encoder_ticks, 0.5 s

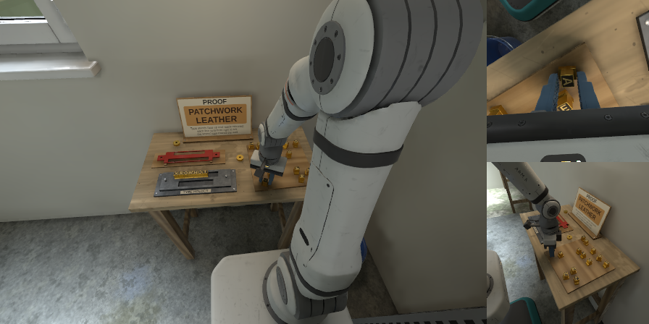R joints -2 10 137 0 32 29, 403 13 834, 1 0 -100, 44 90 0, 24. Torso joints 391. Camera 1 141 1419, 64 -7 -76, -11 -99 0
2022,2166,3605,2044,2416,2376,24,391

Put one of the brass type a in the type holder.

2023,2167,3606,2045,2415,2371,0,391
